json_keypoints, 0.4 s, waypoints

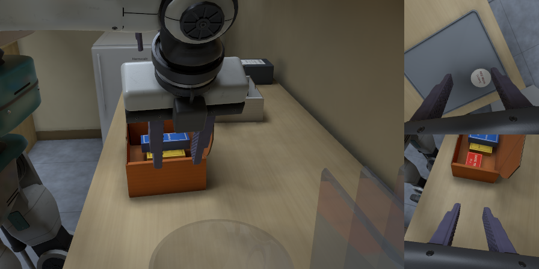R 482 -317 164, -9 52 -85, 98 18 0, 44. L 355 610 133, 2 1 -100, -96 28 -2, 74. Base. Camera 503 -768 401, 3 91 -41, 100 -3 0
{"right": {"points": [493.5, -379.3, 265.3, 451.0, -322.4, 163.5, 513.5, -310.7, 163.8]}, "left": {"points": [351.7, 609.2, 252.6, 309.4, 623.8, 131.7, 399.9, 596.9, 133.6]}, "base": [0.0, 0.0, 0.000]}

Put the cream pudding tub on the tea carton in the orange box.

{"right": {"points": [493.6, -379.0, 265.2, 451.0, -322.1, 163.4, 513.4, -310.4, 163.7]}, "left": {"points": [352.7, 660.9, 208.9, 306.3, 670.5, 89.0, 398.9, 652.3, 88.8]}, "base": [-0.3, 0.0, 0.000]}
